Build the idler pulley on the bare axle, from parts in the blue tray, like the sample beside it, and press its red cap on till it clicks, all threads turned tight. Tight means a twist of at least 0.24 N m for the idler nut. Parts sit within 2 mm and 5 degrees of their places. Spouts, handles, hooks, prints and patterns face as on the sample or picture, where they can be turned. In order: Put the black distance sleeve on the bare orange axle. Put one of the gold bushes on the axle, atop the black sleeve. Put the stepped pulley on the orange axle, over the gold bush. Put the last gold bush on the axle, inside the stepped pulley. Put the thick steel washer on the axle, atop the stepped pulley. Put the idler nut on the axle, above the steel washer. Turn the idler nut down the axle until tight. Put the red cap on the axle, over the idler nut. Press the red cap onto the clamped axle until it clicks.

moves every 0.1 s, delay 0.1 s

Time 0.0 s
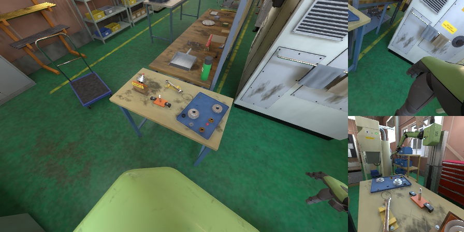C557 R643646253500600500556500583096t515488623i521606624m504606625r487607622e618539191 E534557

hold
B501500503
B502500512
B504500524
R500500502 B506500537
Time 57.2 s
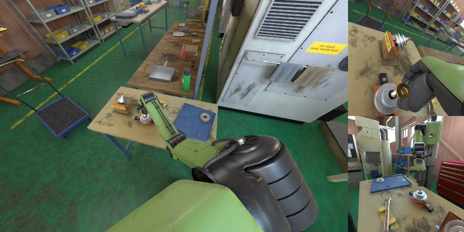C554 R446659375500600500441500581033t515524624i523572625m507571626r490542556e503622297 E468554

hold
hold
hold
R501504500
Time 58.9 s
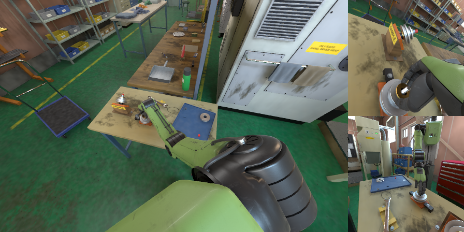C554 R445673376500600500441500581033t515524624i524572625m507571626r490543556e502621298 E468554

R500481500t500498500i500503500m500503500
R500477499t500496500i500504500m500504500
R500479499t500490500i500510500m500510500r500498504
R500488500t500484500i500514500m500515500r500497506
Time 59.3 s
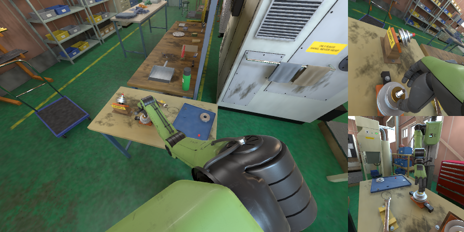C554 R445666376500600500441500581039t515521624i524575626m507574626r490543556e502621298 E468554

Rr500498507
Ri499506500r500499506
hold
Rm500500499r500500502
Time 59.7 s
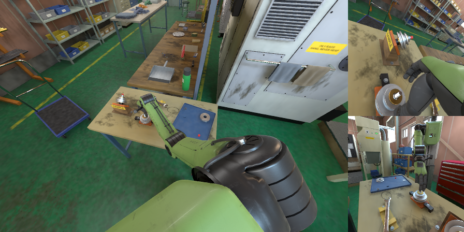C554 R445663376500600500441500581068t515506625i524588626m507589626r490540564e502621298 E468554

Rt500498500i499502500m499494498
Rt501493500i497508500m498477490
Rt501488500i494513499m499463473
Rt500486499i493513498m500465460
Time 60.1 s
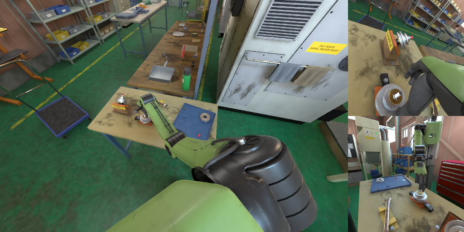C554 R445663376500600500441500581068t515500625i521595626m506571618r490540566e502621298 E468554

Ri498508498m498480466
Rm501492478
Ri497501499m501499491
Rt500499500m501500495
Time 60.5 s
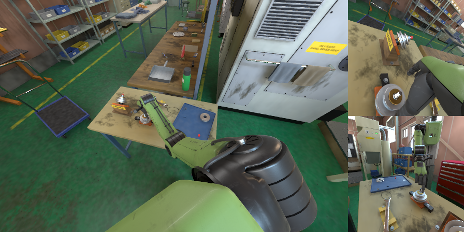C554 R445663376500600500441500581071t515489623i518605624m506544577r490540566e502621298 E468554

hold
hold
hold
R508501496500501500500t500506501i500488502
R519503492500503500500t500513501
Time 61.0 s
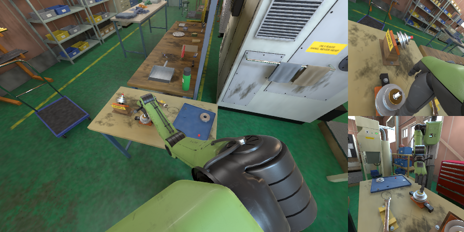C554 R445663376500600500441500581072t515488623i515605623m506544574r490540566e502621298 E468554

R532505487501506501500t500514501i500491501
R541505483502508502500t500506501i500498500
R546507480502509502500t500505501i500489501m500500499r500500499
R547507480503509501500t500494498i500497500m500500501r500500501
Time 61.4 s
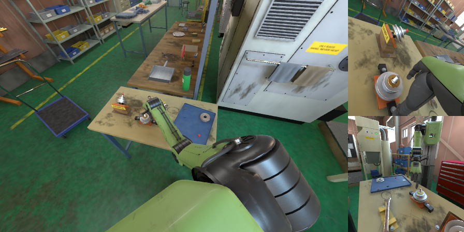C554 R457665371499600502448498585051t515502626i515593625m506544574r490540566e512628291 E468554

R548507480503509501500t500499499m500500501r500500501
R548507480503509501500t500498499
R548507480502509501500t500502500
R548507480502509501500t500503500
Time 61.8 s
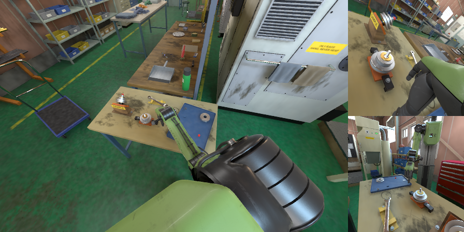C554 R477668363497600506460493591052t515500625i515590625m506544575r490540566e530635278 E468554

R547507480503507501500
R546508479503506501500t500509501i500489501m500500499r500500499
R544507480503505500500t501523500i502475499m500500497r500500497
R541506481502504500500t500501500i500498500m500500499r500500499
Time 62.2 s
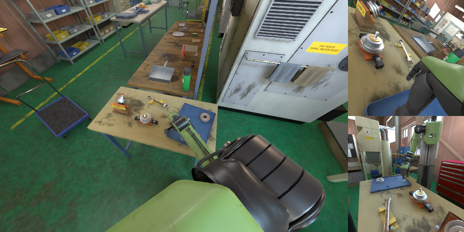C554 R497671354496599511471488595047t515504625i515587626m506544575r490540566e551635268 E468554

R531505486t500491499i500513500m500500501r500500501
R520504491501501500500i499517500
R510502496t500494499
hold
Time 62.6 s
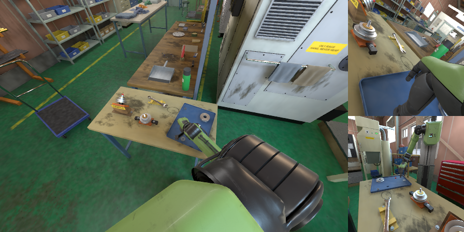C554 R510673348496599514474486596047t515504625i515589626m506544574r490540566e567630262 E468554

hold
hold
R499509500
R499518499500498500500
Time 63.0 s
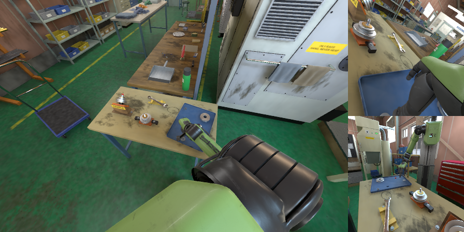C554 R512673348496599514474486596050t515503624i515591626m506544574r490540566e569629262 E468554

R498523499500497500500
R499523499
R499519500500499500500
R500514502500499500500
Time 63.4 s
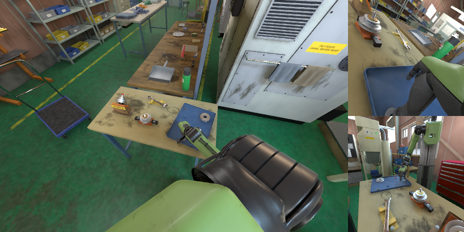C554 R511683347496599513471486595050t515503624i515591626m506544574r490540566e566630260 E468554

R501507508500501500500
R502503515500503500500
R503502519500504500500
R504502521500504500500t499503500
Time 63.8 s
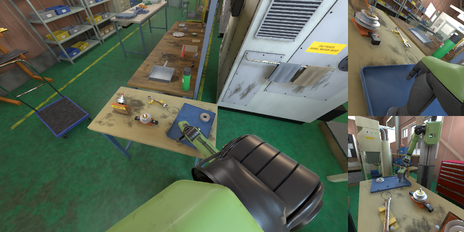C554 R511685352496599513473486595052t515500624i515591626m506544574r490540566e564631263 E468554

R505501520500503500500
R505500517500503500500t499505501
R505493511499504500500
R505486502498505499500t500504501
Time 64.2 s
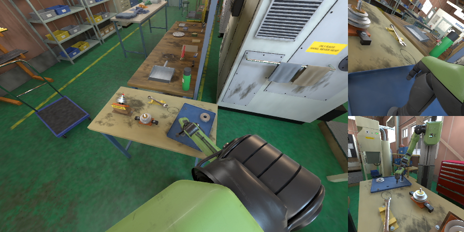C554 R512685358497599513478487597050t515502624i515591626m506544574r490540566e562632268 E468554

R507485489495507499500t500501500
R510490478492508499500t500499500
R510495476492508499500
R508498481494506499500
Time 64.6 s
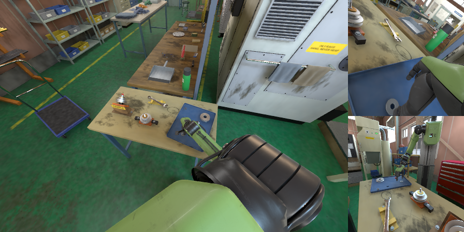C554 R516680352499600504488496599048t515504625i515591626m506544574r490540566e564631268 E468554

R504500489
hold
hold
hold
hold
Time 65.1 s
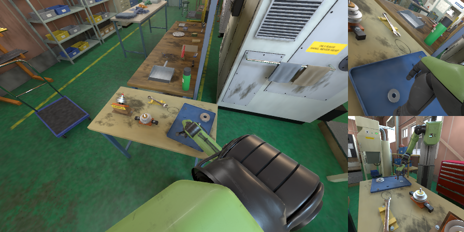C554 R517680348500600500492500600049t515504625i515591626m506544574r490540566e566630266 E468554

R499501500t500500499i500498497
R498503500t501504495i500490485
R497503499500499500500t501509488i501488483
R497503499500498500500t501511483i501495490
R497507499500498500500t499503491i500498495
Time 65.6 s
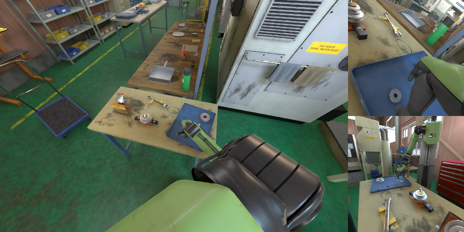C554 R516681348500600500491500600035t516512616i516579610m506544574r490540566e565630265 E468554

R497512500500497500500t499503494i500499498
R497516500500497500500t499504500i500495498m500500499r500500499
R497518500500497500500t500502498i500500499m500499500r500500501
R497518499500497500500t501500498i500501500m500499500r500500501
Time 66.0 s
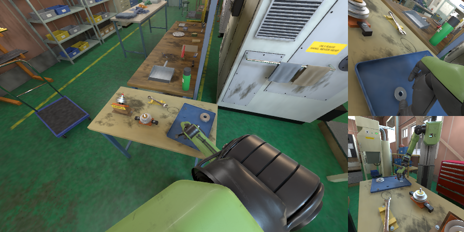C554 R515687348500600500487500599028t515517609i516576608m506544574r490540566e563631264 E468554

R497515499500497500500m500500501
R499510499
R500506500r500500499
hold
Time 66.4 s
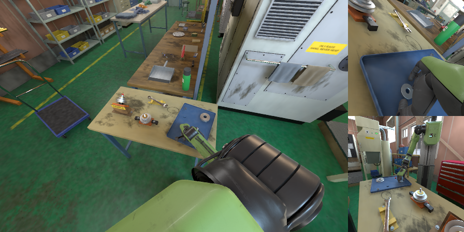C554 R514692348500600500484500599029t516516607i516578608m506543575r490540567e561632264 E468554

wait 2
Rt500505500i500495500
hold
Ri501495500
Rt501503499i501495500
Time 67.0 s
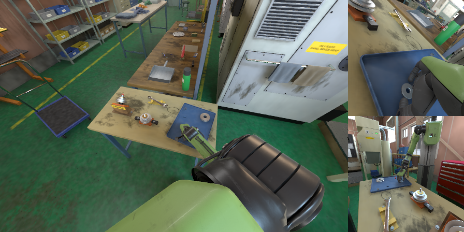C554 R514693348500600500484500599024t516520607i516574607m506544575r490540566e561632264 E468554

Ri501495500
Rt500502500i500495500
Rt500503500i500495500
Rt500503500i500495500
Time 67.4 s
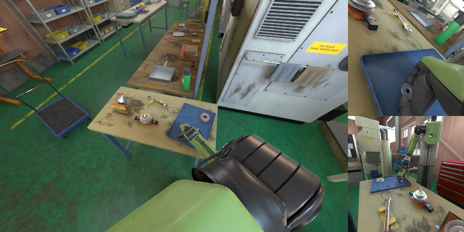C554 R514693348500600500484500599018t517523606i517568607m506544575r490540566e561632264 E468554

Rt500500499i500499500m500500499
Rt500503499i500497498m500500497r500500498
R500497500t500504498i501496497r500500497
R500491500t500506498i501493497m500500497r500500497
R499482500500502500500m500500497r500500497
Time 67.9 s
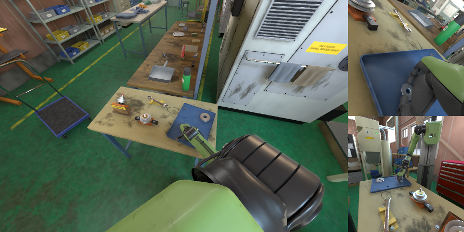C554 R514692347500600500484500599016t517524606i517568608m506544572r490540564e561632264 E468554

R499472500500504500500m500500497r500500497
R492468503m500500497r500500497
R480470508500499500500
R467477514500495500500m500500497r500501497
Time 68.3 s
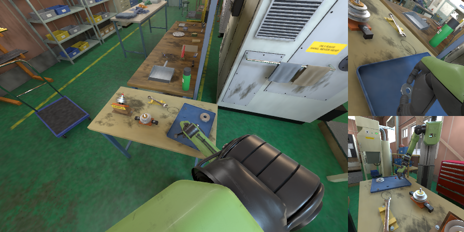C554 R513682348500600500487500599016t517524607i517568608m506544569r490540560e562632265 E468554

R457484518500492500500
R453489519500490500500m500500497r500501498
R451490519500489500500
R452491519500488500500m500501498r500501499
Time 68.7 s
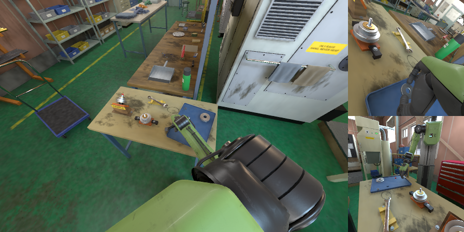C554 R497674355500600500477500597016t517525607i517568608m506544565r490541557e547635272 E468554

R452491519500488500500
R451491519500489500500
R451491519500489500500
R452491519500489500500
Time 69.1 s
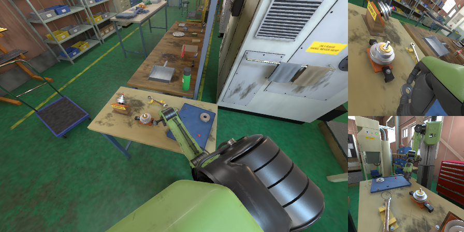C554 R476670363500600500461500592017t517525607i517568608m506545563r490542556e527634281 E468554

R452491519501490501500
R453492519501491501500
R456494517500491500500
R463497514500493500500
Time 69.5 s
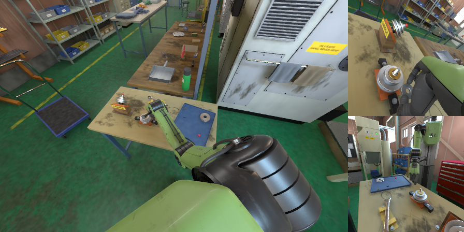C554 R456667371500600500447500585017t517525607i517568608m506545563r490542556e511628291 E468554

R473502510500495500500
R484504506
R494501502501499501500
hold
